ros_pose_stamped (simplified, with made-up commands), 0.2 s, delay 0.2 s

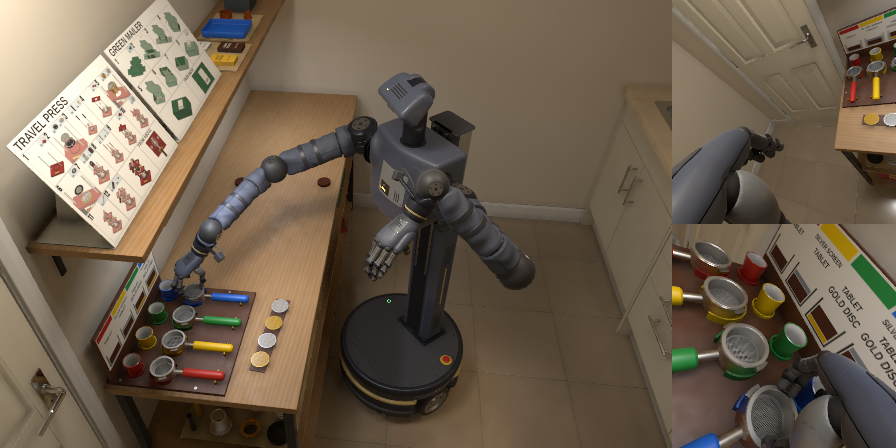R 760 -234 63, 1 0 -100, 100 -1 1, 50, tips 15 14 124, 24 80 125, 6 79 124, -10 40 66, -21 39 60. L 417 352 485, 0 0 -100, -100 0 0, 96, tips 15 12 123, 21 -106 124, 4 -106 125, -13 -107 122, -28 -104 102. Base. Camera 1041 1074 1440, -41 -63 -66, -83 56 -1
right_pose: {position: {x: 0.7599, y: -0.2337, z: 0.0627}, orientation: {x: 0.712, y: 0.703, z: 0.004, w: 0.004}}
right_gripper: {position: 0.0503}
right_thumb: {thumb_x: 0.0146, thumb_y: 0.0143, thumb_z: 0.1238}
right_index: {index_x: 0.0236, index_y: 0.0803, index_z: 0.1252}
right_middle: {middle_x: 0.0061, middle_y: 0.0789, middle_z: 0.1240}
right_ring: {ring_x: -0.0100, ring_y: 0.0403, ring_z: 0.0663}
right_little: {little_x: -0.0213, little_y: 0.0388, little_z: 0.0599}
left_pose: {position: {x: 0.4170, y: 0.3521, z: 0.4851}, orientation: {x: -0.707, y: 0.707, z: -0.001, w: 0.000}}
left_gripper: {position: 0.0960}
left_thumb: {thumb_x: 0.0151, thumb_y: 0.0120, thumb_z: 0.1231}
left_index: {index_x: 0.0211, index_y: -0.1057, index_z: 0.1242}
left_middle: {middle_x: 0.0040, middle_y: -0.1062, middle_z: 0.1253}
left_ring: {ring_x: -0.0125, ring_y: -0.1069, ring_z: 0.1215}
left_little: {little_x: -0.0281, little_y: -0.1044, little_z: 0.1022}
base: {forward: 0.0000, left: 0.0000, turn_left: 0.000}

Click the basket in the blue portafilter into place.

right_pose: {position: {x: 0.7589, y: -0.2341, z: 0.0372}, orientation: {x: 0.712, y: 0.703, z: 0.000, w: 0.001}}
right_gripper: {position: 0.0544}
right_thumb: {thumb_x: 0.0149, thumb_y: 0.0118, thumb_z: 0.1240}
right_index: {index_x: 0.0236, index_y: 0.0806, index_z: 0.1252}
right_middle: {middle_x: 0.0061, middle_y: 0.0814, middle_z: 0.1260}
right_ring: {ring_x: -0.0100, ring_y: 0.0404, ring_z: 0.0664}
right_little: {little_x: -0.0204, little_y: 0.0387, little_z: 0.0597}
left_pose: {position: {x: 0.4202, y: 0.3513, z: 0.4843}, orientation: {x: -0.707, y: 0.707, z: 0.000, w: 0.000}}
